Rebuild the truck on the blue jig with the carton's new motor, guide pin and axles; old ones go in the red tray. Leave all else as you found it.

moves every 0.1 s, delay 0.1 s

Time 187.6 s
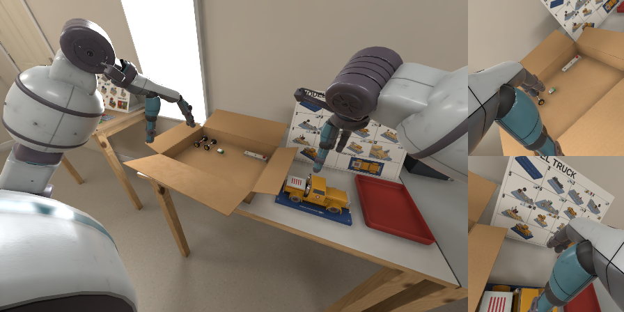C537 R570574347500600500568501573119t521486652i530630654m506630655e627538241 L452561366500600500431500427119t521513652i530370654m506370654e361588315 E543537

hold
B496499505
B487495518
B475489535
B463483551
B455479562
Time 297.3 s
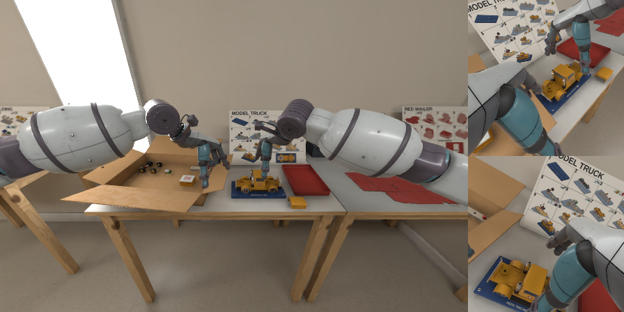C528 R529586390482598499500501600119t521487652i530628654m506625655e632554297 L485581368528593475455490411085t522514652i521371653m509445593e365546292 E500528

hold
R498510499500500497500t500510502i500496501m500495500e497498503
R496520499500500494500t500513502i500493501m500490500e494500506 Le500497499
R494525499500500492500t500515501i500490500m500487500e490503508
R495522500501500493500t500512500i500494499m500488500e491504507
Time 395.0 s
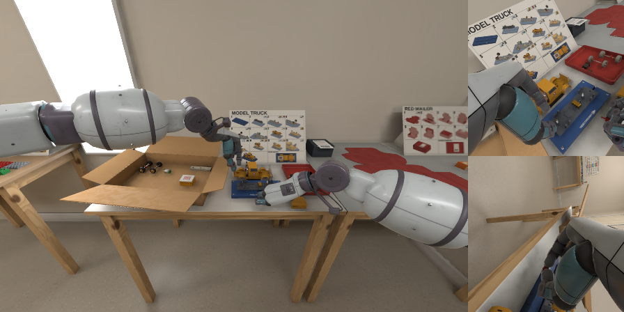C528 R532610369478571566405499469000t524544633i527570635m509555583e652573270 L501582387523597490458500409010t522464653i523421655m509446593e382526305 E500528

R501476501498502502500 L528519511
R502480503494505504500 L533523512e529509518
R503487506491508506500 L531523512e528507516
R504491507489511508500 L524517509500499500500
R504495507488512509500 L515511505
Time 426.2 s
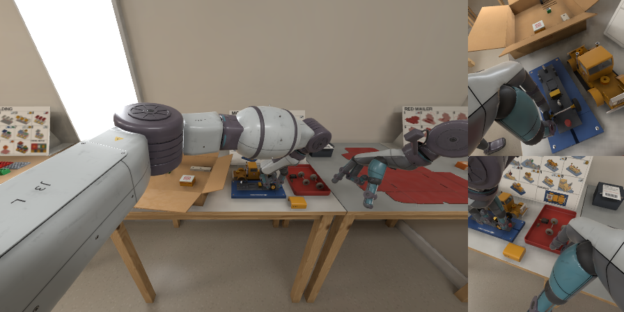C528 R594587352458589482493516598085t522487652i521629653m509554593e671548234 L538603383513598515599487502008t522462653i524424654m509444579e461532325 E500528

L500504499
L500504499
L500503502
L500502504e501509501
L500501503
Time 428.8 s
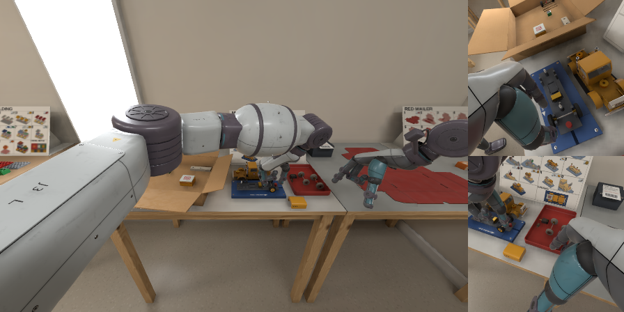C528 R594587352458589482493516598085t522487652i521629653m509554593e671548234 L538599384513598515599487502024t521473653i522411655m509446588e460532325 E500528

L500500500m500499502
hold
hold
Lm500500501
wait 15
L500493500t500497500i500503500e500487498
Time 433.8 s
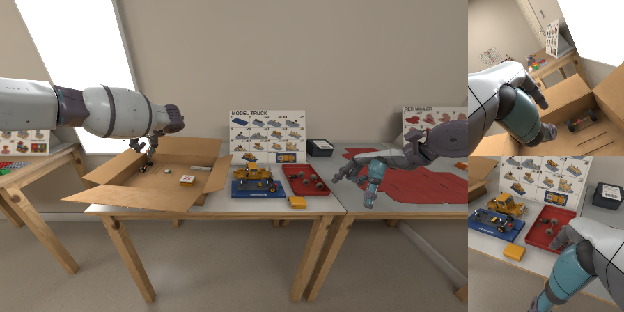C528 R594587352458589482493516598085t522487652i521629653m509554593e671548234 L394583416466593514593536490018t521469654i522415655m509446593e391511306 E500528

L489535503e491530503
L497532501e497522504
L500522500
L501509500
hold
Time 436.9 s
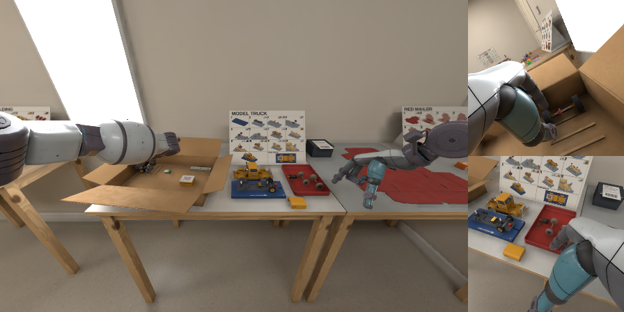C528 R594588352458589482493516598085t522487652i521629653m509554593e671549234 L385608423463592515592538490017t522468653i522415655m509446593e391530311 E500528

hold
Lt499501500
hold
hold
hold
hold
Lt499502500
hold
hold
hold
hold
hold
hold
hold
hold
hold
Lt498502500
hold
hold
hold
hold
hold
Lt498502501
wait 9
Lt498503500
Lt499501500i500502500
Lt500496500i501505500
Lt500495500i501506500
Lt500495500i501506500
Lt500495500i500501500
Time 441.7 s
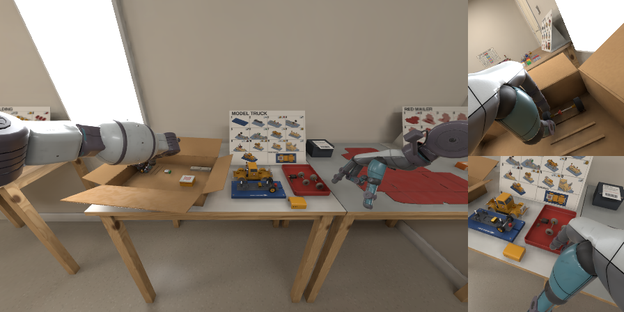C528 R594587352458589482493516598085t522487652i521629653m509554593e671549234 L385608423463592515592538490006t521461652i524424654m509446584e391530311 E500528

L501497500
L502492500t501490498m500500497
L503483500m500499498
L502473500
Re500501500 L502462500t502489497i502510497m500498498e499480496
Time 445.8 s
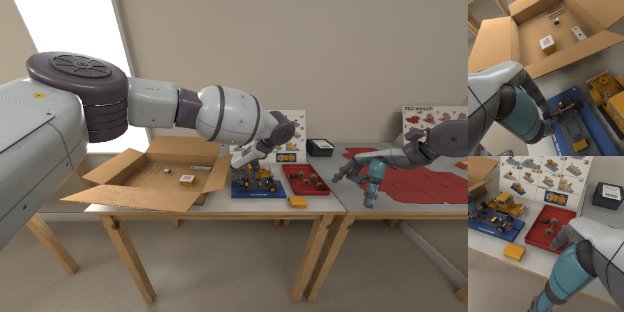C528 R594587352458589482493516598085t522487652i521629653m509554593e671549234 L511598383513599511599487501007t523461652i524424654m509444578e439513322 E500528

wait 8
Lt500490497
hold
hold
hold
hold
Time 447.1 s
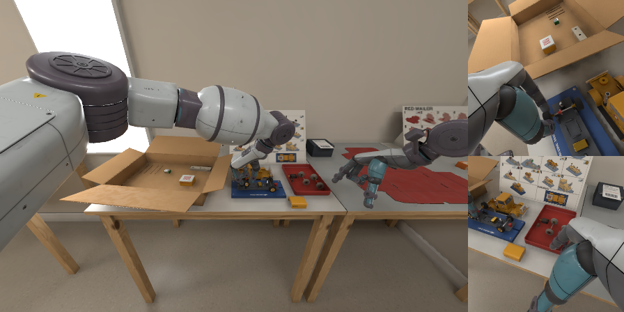C528 R594587352458589482493516598085t522487652i521629653m509554593e671549234 L511598383513599511599487501007t522461652i524424654m509444578e439513322 E500528

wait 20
L499504499502499500500
L499509498505497500500
L499510499
L500508500
L500507500
L500506499
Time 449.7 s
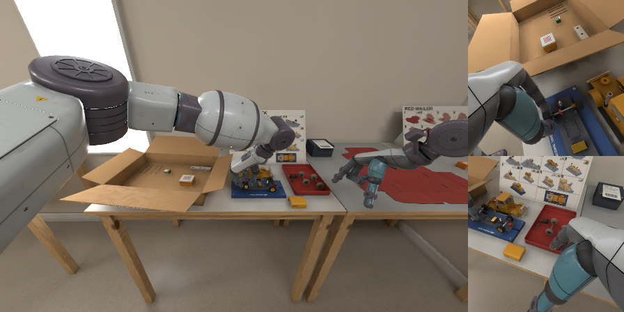C528 R594587352458589482493516598085t522487652i521629653m509554593e671549234 L511601383512598515599487503007t522461652i524424654m509444578e439514322 E500528

L500504499
L500504500
L500503502
L500502504
L500502503t502489498
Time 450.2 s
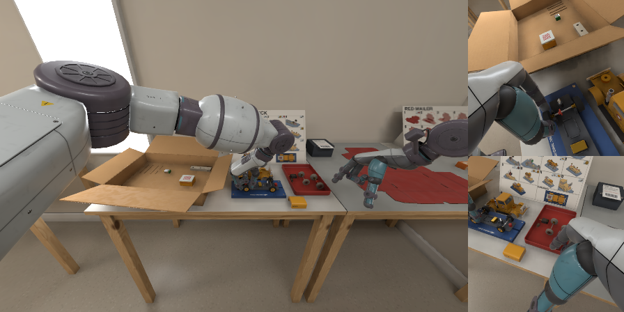C528 R594587352458589482493516598085t522487652i521629653m509554593e671549234 L511604383512598515599487503008t522462653i524423655m509444578e439516323 E500528

hold
L500504500
L500506500
hold
hold
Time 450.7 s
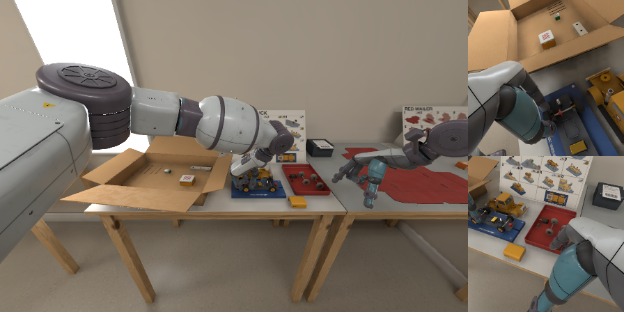C528 R594587352458589482493516598085t522487652i521629653m509554593e671549234 L511605383512598515599487503010t521463653i523422655m509444578e439517323 E500528

hold
hold
hold
L501500500t502490498i501510498
Lt501497499i501503499
L500500500t500501500i500500499
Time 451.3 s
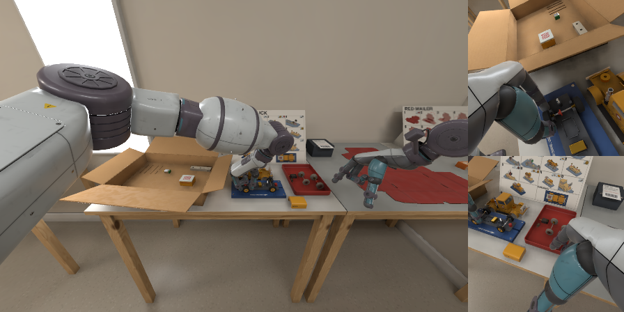C528 R594587352458589482493516598085t522487652i521629653m509554593e671549234 L511605383512598515599487503011t522463653i523421655m509444578e439517323 E500528

L500500500i500500499
Lt500501500i500499500
L500499500t500501500
L500493500t500503500i500498500e499493498
L500487500t500506500i499494500m500501504e500491498
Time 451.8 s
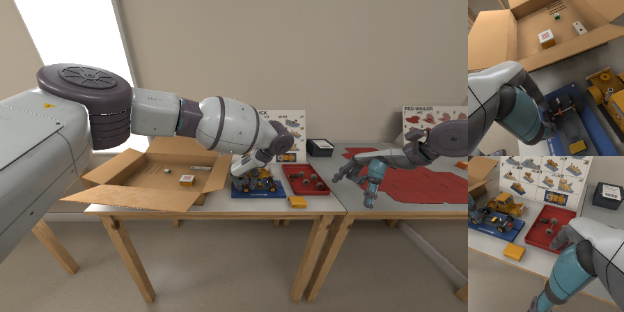C528 R594587352458589482493516598085t522487652i521629653m509554593e671549234 L511605383512598515599487503014t521466654i523419655m509444578e439517323 E500528

L500483500t500507500i499493500m500502508e498490497
L500486500m500501510e499493498
L500490500t500502500m500501509e500493498
L500496500m500500506e501496499
hold
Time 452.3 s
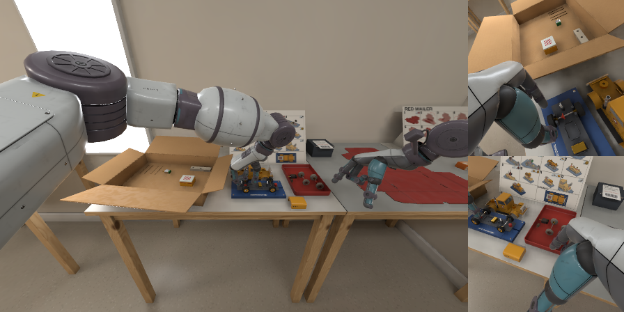C528 R594587352458589482493516598085t522487652i521629653m509554593e671549234 L511598383512598515599487503023t521473654i522412655m509446590e439512322 E500528

Lm500499502
hold
hold
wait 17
Rt500503501i500492502 L500492500t500497500i500503500
Rt500506501i500489502 L499483501500501500500
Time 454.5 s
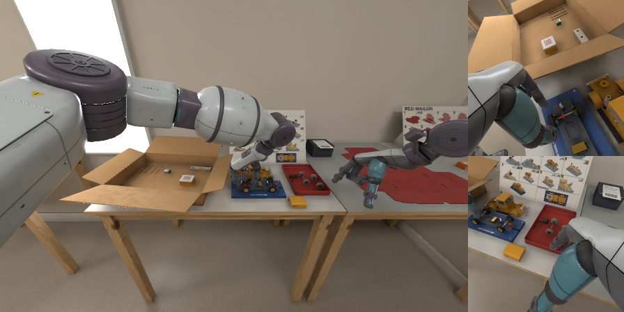C528 R594587352458589482493516598085t522487652i521629653m509554593e671549234 L511598383512598515599487503024t521472654i522411655m509445592e439512321 E500528

L492470503500504500500t501493499i501506499m500500499
Rt499505500i500494500 L484462506500508501500t500498500i500502500m500500501
Rt499505500i500495500 L472466511500513502500t500496499i500504499m499500500e473478489
R499500501t500505500i500495500 L464477514500517502500t500501500i500499500m500500501e465482488
R497502506t500506500i500495500 L460489516500519502500e460489488
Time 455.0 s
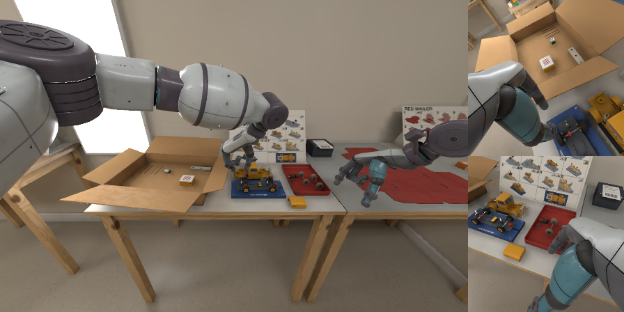C528 R594587352458589482493516598069t521496653i522615655m509554593e671549234 L502582386512598513599489488016t521467653i523417654m509445592e431504318 E500528

R494504512499499501500t500505500i500495500 L459496516500519503500e460494488
R491507524497498503500t500505500i500495500 L459500516500519503500e460498488
R487510534496498504500t500505500i500495500 L460500516501519502500e460499487
R483512541496498505500t500505500i500495500 L460499516501519502500e460501486
R481513545496497505500t500505500i500495500 L459500516501519502500e461502485
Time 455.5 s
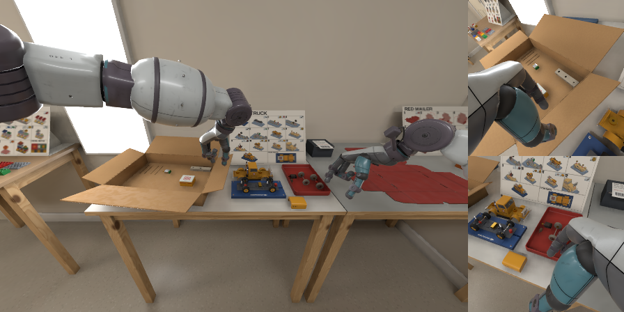C528 R589590363454586477489520597057t522503653i522608655m509554593e667552245 L481580394511599508589494455017t522468653i523415654m509445593e411501312 E500528

R481513546496497505500t500505500i500495500 L459500516500519502500e462503484
R481513545496498505500t500505500i500495500e474511548 L459500516500519502500e463504483
R483512542496498505500t500505500i500495500e473509544 L459499515501520502500e463506482
R484510538497498504500t500505500i500495500e474509539 L459499515501520502500e463507482
R488509527498499503500t500505500i500495500e479507528 L460499515501519502500e467508481
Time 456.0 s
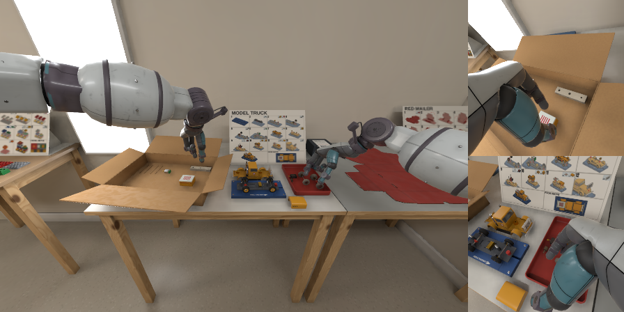C528 R580596386448579468482527595047t522511653i522600655m509554593e654559270 L459580402508600504567497426017t522468653i523415654m509445593e391503304 E500528

R493506517499500502500t500505500i500495500 L460499515501519502500e469510483
R498502507t500505500i500495500 L460498515501519502500e470512483
R499500502500500500500t500505500i500495500 L459498516501519502500e472512483
Rt500504500i500495500 L459499516501519502500e476511485
Rt500504500i501495500 L459500516501519502500e478512486
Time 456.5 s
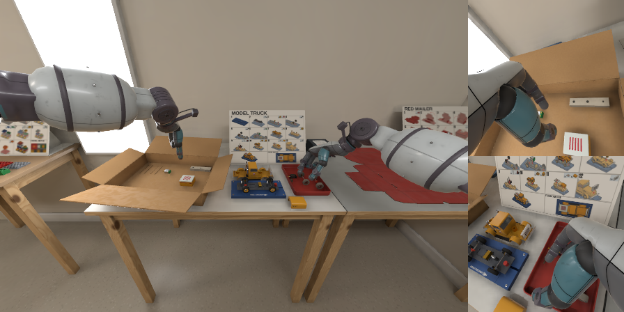C528 R577598393446577465480528594036t522518653i522593655m509554593e648561279 L437580410504600502537500407017t522468653i523415654m509445593e376508295 E500528

Rt500504500i501495500 L460501516500519502500e480514487
Rt500504500i501495500 L460504516500519502500e483515489
Rt500504500i500495500 L462510515501518501500e486517493
Rt500504500i500495500 L466518513501516501500
Rt500505500i500495500 L477530509500511501500
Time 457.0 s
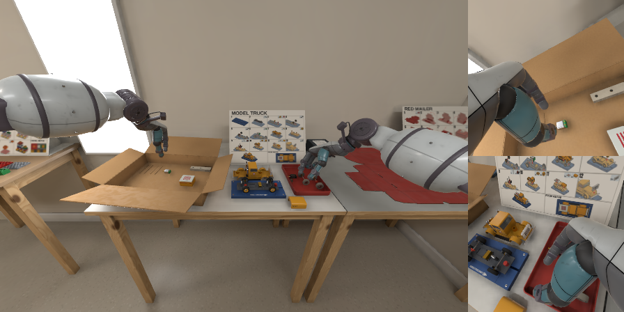C528 R577598393446577466480528594026t521523653i523585655m509554593e648561279 L416583418500600500503500400018t522468653i523415654m509445593e366515289 E500528

Rt500505500i501495500 L489538504500505500500
Rt500505500i501495500 L497534501e498513501
Rt500505500i501495500 L499523500501500500500e500506502
Rt500505500i500495500 L501510500
Rt500505500i500495500
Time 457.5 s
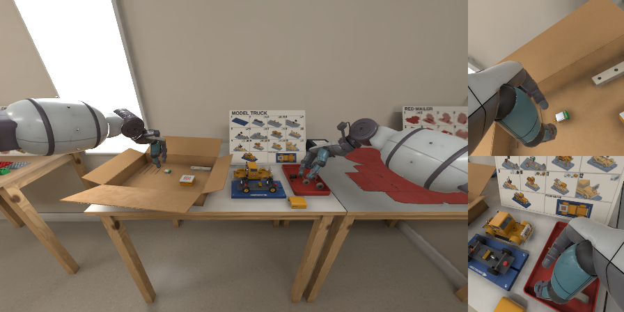C528 R577599393446577466480528594016t522530653i524578655m509554593e648561279 L411598420499600500496500400018t522468653i523415654m509445593e365524290 E500528

Rt500505500i500495500 L500500500
Rt500505500i501495500
Rt500505500i501495500
Rt500505500i501495500
Rt499505500i500495500
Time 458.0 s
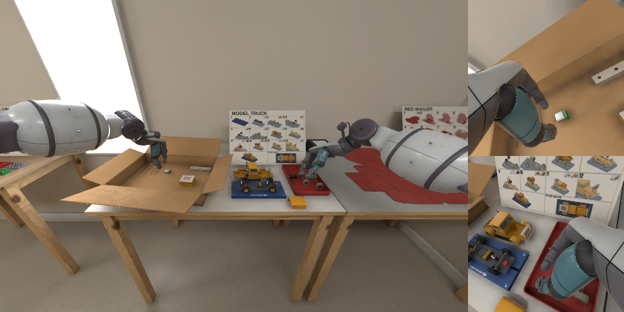C528 R577599393446577466480528594005t522538653i525570655m509554593e648561279 L411599420499600501496501400018t522468653i523415654m509445593e365524290 E500528

Rt499505500i500495500
Rt499505500
Rt500505500 L501501500
Rt500505500 L503506503
Rt500505500 L506513506
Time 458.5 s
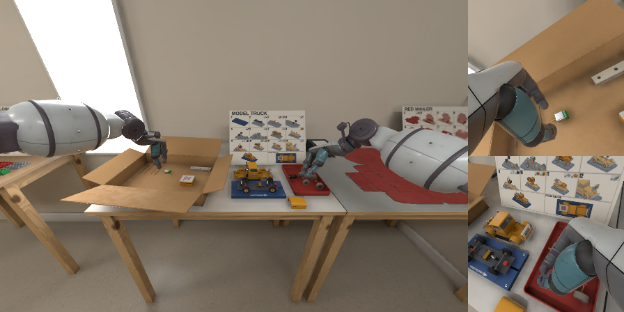C528 R577599393446577466480528594000t521545653i525565655m509554593e648561279 L411599420499600501496501400018t522468653i523415654m509445593e365524290 E500528

Rt500505500 L508519507
Rt500502499i500498499 L508522506
Rt501506498i501494498m500500498 L505520504
Rt501504499i501495499m500500496 L501517501500499499500e503505504
L499509500
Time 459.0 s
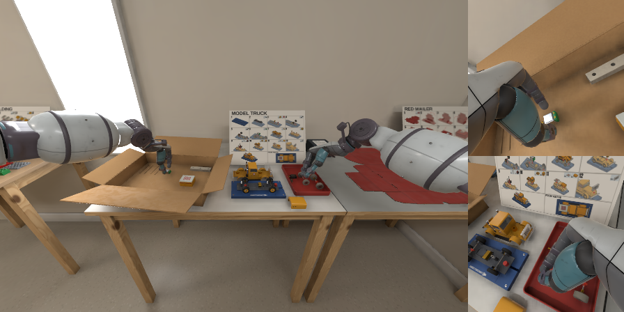C528 R577599393446577466480528594000t521548653i525565655m509554592e648561279 L414608423499600500496500400018t522468653i523415654m509445593e368529294 E500528

Rm500500496
Rm500500497
Rm500500497
Lt500499500
Rt500503499i500497499 Lt500496500i500503500
Lt500495500
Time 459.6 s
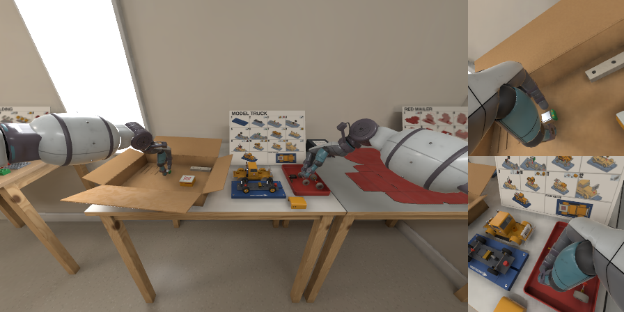C528 R577599393446577466480528594000t521548654i525565655m509555586e648561279 L414610423500600501497501400017t522468653i523415654m509445593e368529294 E500528

Rt500503498
Ri501497499 Lt500496500i500503500
Lt500497500i500503500
Lt499497500i500503500
Lt499497500i500503500
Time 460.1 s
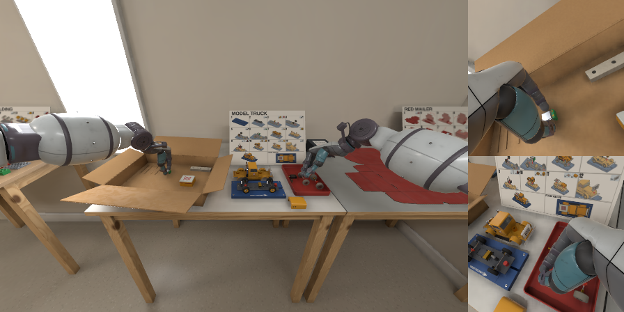C528 R577599393446577466480528594000t521548653i525564655m509555586e648561279 L414610423500600501497501400009t522462653i523420654m509445593e368529294 E500528

Rt500503499 Lt500496500i501503500
Lt500496500i500504500
Lt500499500i500501500
Lt500496499i500504499m500500498
L500501500t501493498i501507498m500501496
hold
Lt501492498i501508498m500500496
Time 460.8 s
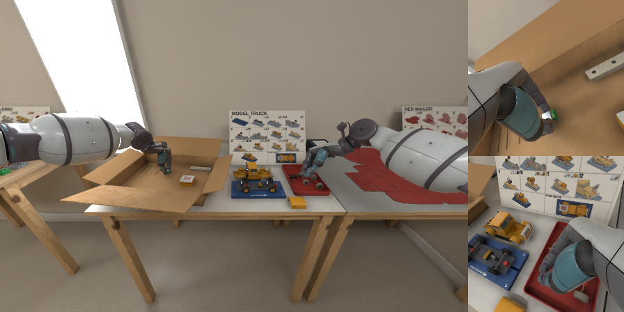C528 R577599393446577466480528594000t521548653i526564655m509555586e648561279 L414610423500600501497501400004t521459653i523423655m509446590e368529295 E500528

Lm500500496
Ri500498499 Lm500500496
L500500500m500500496
L500494500
L500485500m500500496
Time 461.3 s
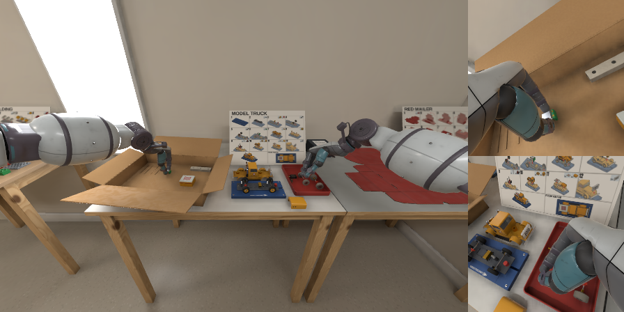C528 R577599393446577466480528594000t521548653i525565655m509555586e648561279 L414610423500600501497501400004t521459653i523423655m509446584e368529295 E500528

Rt500502499 L500469500
L501455500m500500496e499480494
L506447498e501477496
L515447495500500501500e503477497
L528457492m500499499e506478499
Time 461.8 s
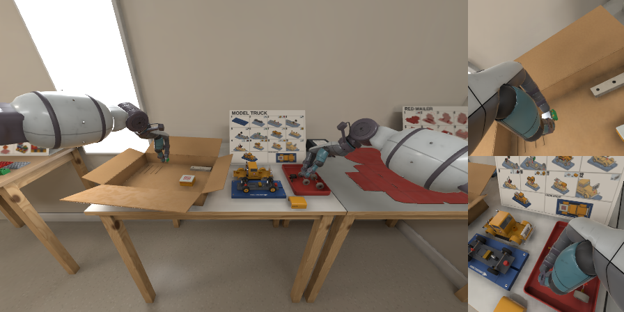C528 R577598393446577466480528594000t521548652i525565655m509555586e648561279 L416590422500600501497501400004t521459653i524423655m509446579e368522292 E500528

L541472487499499500500e510481503
L550485485499498500500e514483507
L553494484e516485509
L554500483500499500500e518487511
L555500483500498500500
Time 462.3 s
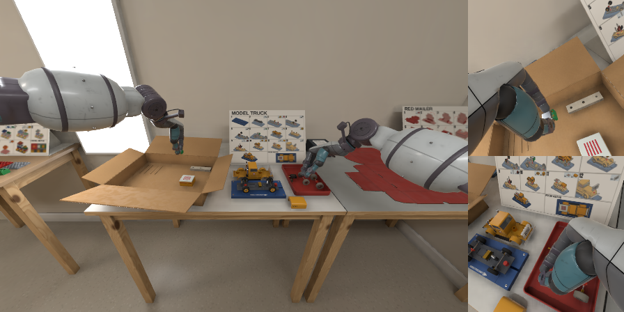C528 R577598393446577466480528594000t521548652i525565655m509555586e648561279 L439579415499600501499501400005t521459653i524423655m509445579e373512294 E500528

L554501483
L554500484499499500500e524490514
L554501484499498500500e527488514
L555500483e530488515
L555501482500499500500e530491515
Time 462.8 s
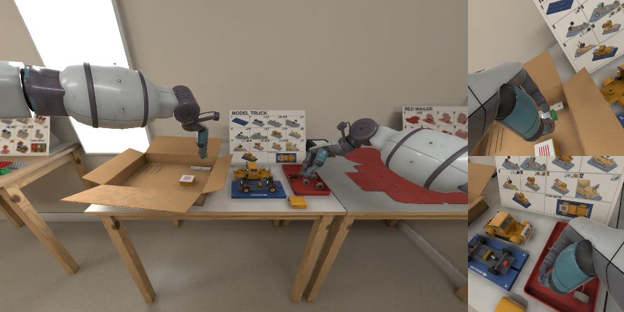C528 R577598393446577465480528594000t521548652i525565655m509555586e648561279 L468579406499600501503501400005t521459653i524423655m509445579e385506301 E500528

L554500483500498500500e531493515
Rt501503500 L554501483e534493515
L554501483499498500500e537493515
L554501484e538493514
Rt500503499 L554504484500499500500e539496514
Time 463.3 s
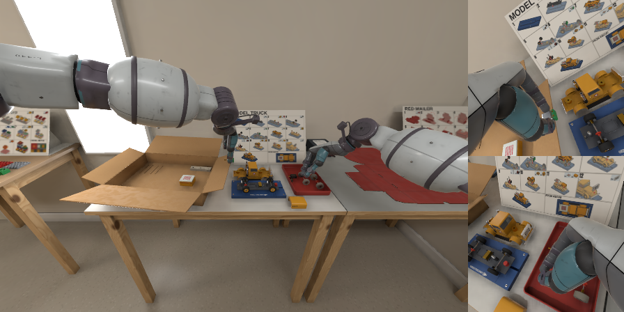C528 R577598393446577465480528594000t521548653i525565655m509555586e648561279 L495579398499600501505501400005t521459653i524423655m509445579e402502309 E500528

L549513485500498500500e537500513
L541523487e534506513
L525535492e522515512
L511542497e511520510
L502537499e505519508
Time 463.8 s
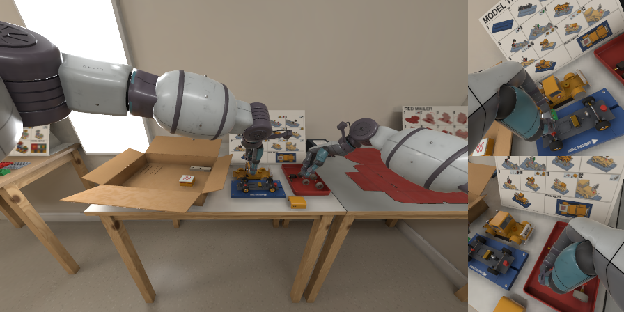C528 R577598393446577466480528594000t521548653i525565655m509555586e648561279 L518591392499600501508501400005t521459653i524423655m509445579e420504316 E500528

L499524500e501511504
L500511499e500506502
Le500503501
L500500500
hold
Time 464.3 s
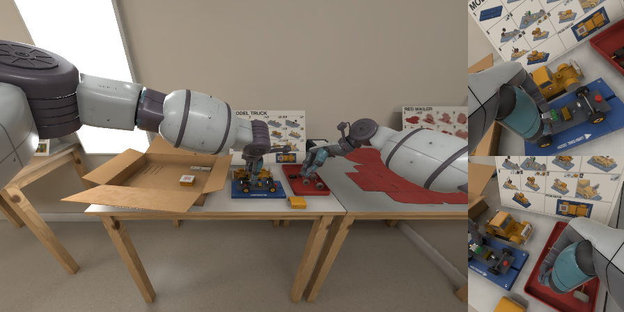C528 R577599393446577466480528594000t521548653i525565655m509555586e648561279 L518600391499600501508501400005t521459653i524423655m509445579e422510318 E500528

hold
R500500500
L500502500500499500500
Rt500502499 L499506500499498499500
L499510500499498499500
L499511500
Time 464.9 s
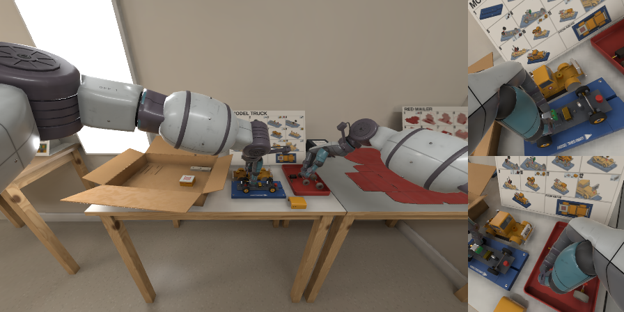C528 R577599393446577466480528594000t521548653i525565655m509555586e648561279 L518601392500600500509500400005t521459653i524423655m509445579e421511318 E500528

L500508500
L500504500
hold
L500500500
hold
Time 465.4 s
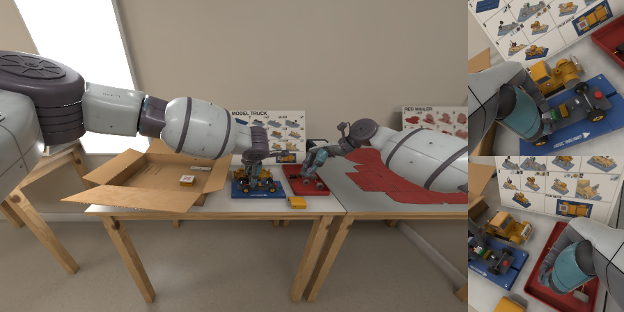C528 R577599393446577466480528594000t521548652i525565655m509555586e648561279 L518605392500600500510500400005t521459653i524423655m509445579e421513319 E500528

R499500500501500499500 Lt501495499i501504499
R496500500502498498500 L500499500t500499500i500501500
R491500499504496497500 Lt500501500i500499500
R485499499506494494500
R480499498508492492500 Lt500501500i500499500
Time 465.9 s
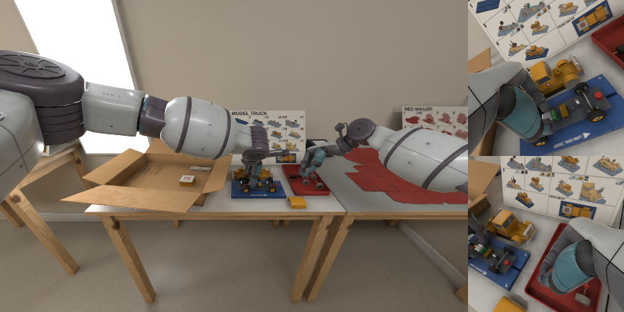C528 R574599393450580467478525594000t521548652i525565655m509555586e648561279 L518605392500600500510500400007t521460654i523422655m509445579e421513319 E500528

R477499498510491491500 Lt500501500i500499500
R477499497511490491500 L500497500t500505500i499495500
R476498497511489491500 L500491500t500507500i499494500m500501506
R476499497511489490500 L500487498499501498500i499496500m500502509e494492496
R475500497510490490500e495496507 L499488495498504495500i500499500m500502509
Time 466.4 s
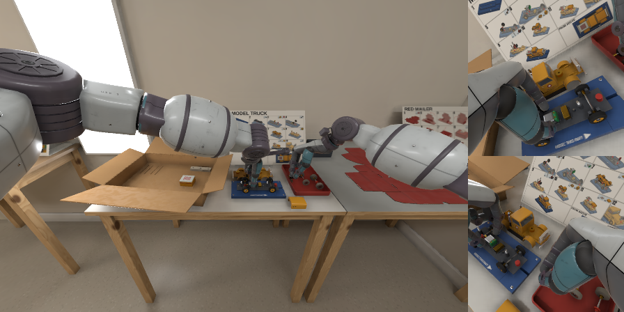C528 R563599392470592476464512592000t521548652i525565655m509555586e646560282 L518602392500600500510500400014t521466654i523417655m509445582e421512319 E500528

R475500496510490490500e496494506 L497492493496508492500m499500507
R475499497511490491500e495494507 L496496491495510488500m499498505
R477500497510490491500 L496499490494510488500m500500503
R478500497509491491500t501503500 L498501493496508490500m500499503
R482500497508492493500 L500504495497506493500m500500502
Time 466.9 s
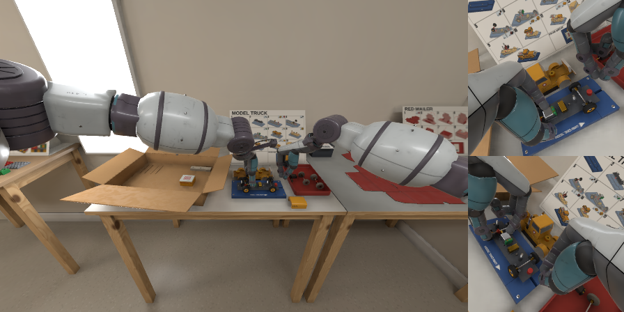C528 R552599391490599490449503586000t521548652i525565655m509555586e643557286 L518599387516598491494492400016t521467654i523416655m509446591e409514315 E500528

R488501498506495496500 L500509497
R494501499503497498500t500503499 L500511500
L501511500
L500510499
R500500500500500500500
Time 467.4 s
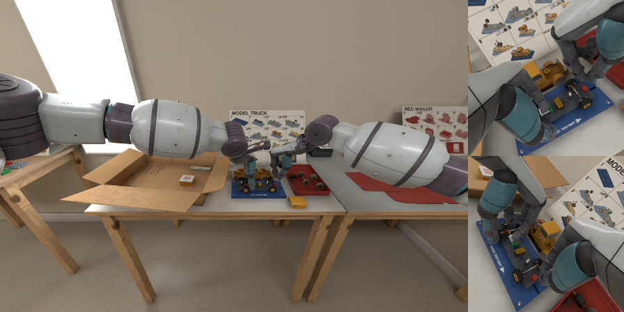C528 R547599390497600497443500582000t521548653i525565655m509555586e641557288 L518602386520597490490491401015t521468654i523418654m509446593e405518315 E500528

hold
Li499498501
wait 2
Li499497501
R500501502
hold
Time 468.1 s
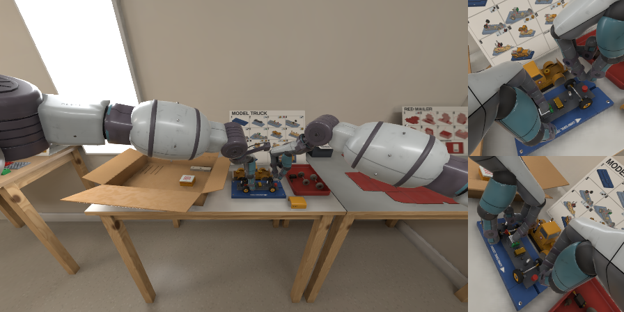C528 R547599390497600497443500582000t521548653i525565655m509555586e641557288 L518602387520598490490492401015t521468654i523418655m509446593e404519315 E500528

hold
Li499496501
hold
R500502501
R499506501
R498512500 Li499496500
R497516500t501502499
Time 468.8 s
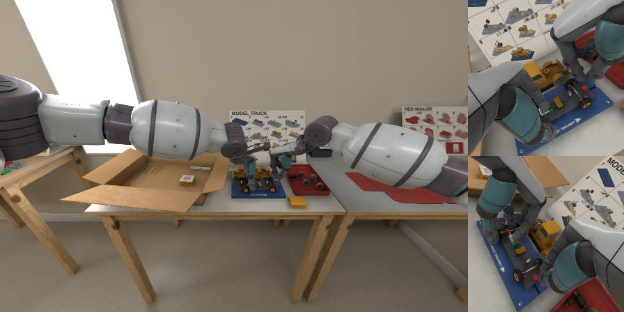C528 R547600390497600497443500582000t521548653i525565655m509555586e641558288 L518602386520598490490492401016t521468654i523418655m509446593e404519315 E500528

R497518500 Li499495500
R498516501t500502499
R500512501
R500509501t500504499i501496499
R501511501t501508498i501493498m500500499
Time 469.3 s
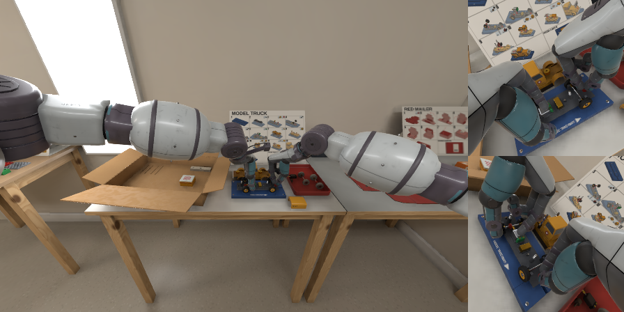C528 R546607390497600498443500582000t521548652i525564655m509555586e641561288 L518602386520598490490492401016t521468654i523416654m508446593e404519316 E500528

R501512501t501509498i501491498m500500497 Li499496502
R501511501m500500496
Rt501510497
Ri501492497m500500497 Li499497501
R501510501 L500508501
R501503501m500501498e501496500 L500502501e502496500
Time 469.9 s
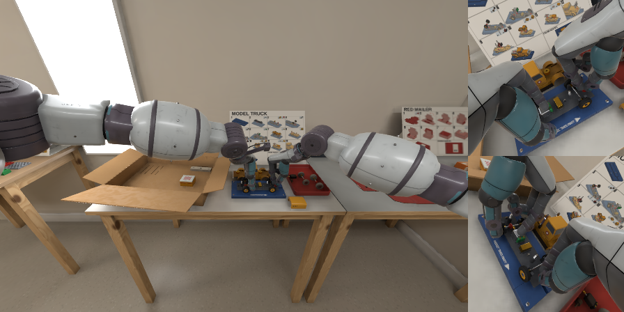C528 R546607391496600498443500582000t521548653i525563655m509555581e641562288 L518602387520598490490492401016t521468654i523416655m508446593e404519316 E500528

R501494501 L499494501e500492498
R500483504499504500500m500501499 L492480500499502499500e490489493
R498472507499508502500 L482466497499506497500i500501499
R496469509499513503500 L466463493498511495500i500503499
R495474511499516503500 L455470490498515492500e446508473
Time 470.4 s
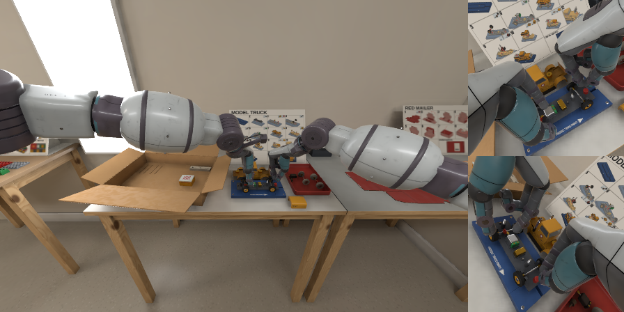C528 R545600391495600497448500585000t521548653i525563655m509556579e640557288 L514594385521597488486491401017t521468654i522414656m508446593e399515311 E500528

R496484511498514503500 L451476491498517491500e446513471
R498491508499509502500 L453478493497516492500i500501500
R500496504500505501500 L465483494497513494500
L478489496498509496500
Rt501503499i501498499m500500499 L490495498
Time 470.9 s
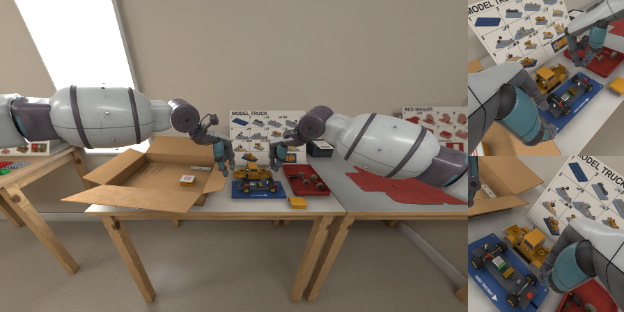C528 R544593396490599496466500594000t521548653i525563655m509556579e638555292 L492582380528593478459491409016t521468654i523417655m508446593e375521299 E500528

Ri501499500m500500502 L496499499499501499500
Rt501502499m500499504
Rm500499505
hold
R500500500m500500502
